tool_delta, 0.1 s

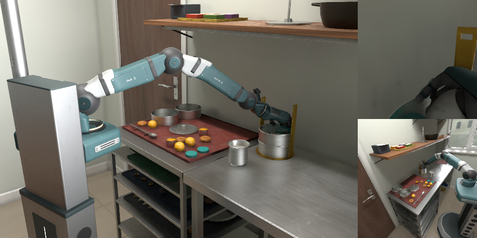R 443 515 1432, 33 71 62, 88 0 -47, 39, tips 15 10 124, 15 84 125, 6 44 74. Base. Camera 636, -1 32 95, 100 2 0

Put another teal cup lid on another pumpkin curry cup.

R505500495500500500500t500500500i500501500m500500500 B500500500
